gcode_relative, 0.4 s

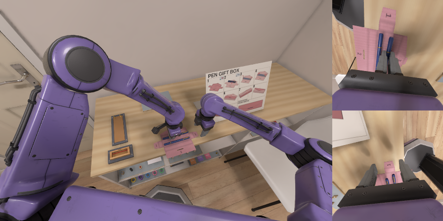R 472 -128 832, 0 0 -100, -90 -43 0, 62. L 419 21 815, 0 0 -100, 91 42 0, 10. Base. Head 8 52. Camera 124 10 1412, 61 9 -79, 14 -99 0

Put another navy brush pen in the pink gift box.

T2 G91 G1 X0.2 Y-1.2 Z-17.3 A0.0 B0.0 C0.0 S7.5
